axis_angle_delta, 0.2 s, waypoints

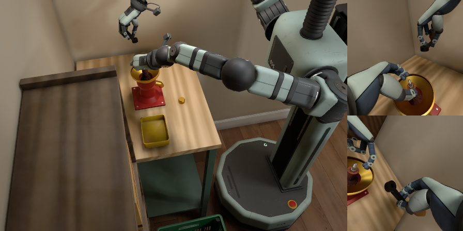R 603 -337 1038, 0 0 -100, 98 21 0, 8, tips 11 28 104, 20 48 105, 6 50 106, -8 36 47. L 569 -205 997, -15 -55 -83, -96 26 0, 35, tips 13 -17 105, 19 -64 105, 5 -65 105, -9 -34 55. Base. Camera 623 716 1833, -11 -61 -78, -98 20 -2

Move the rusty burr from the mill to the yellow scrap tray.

right position: 0.0 0.0 0.0; gripper: 0.0; thumb: 0.3 2.1 -0.9; index: -0.2 -1.2 -0.5; middle: -0.1 -0.9 -0.4; ring: 0.0 0.0 0.0
left position: -0.1 -0.1 -1.9; rotation: -0.01 0.91 -0.42 0.1; gripper: 3.4; thumb: 0.0 0.2 0.0; index: 0.0 0.1 0.0; middle: 0.0 0.1 0.0; ring: 0.0 0.1 0.0
base: 0.0 0.0 0.0
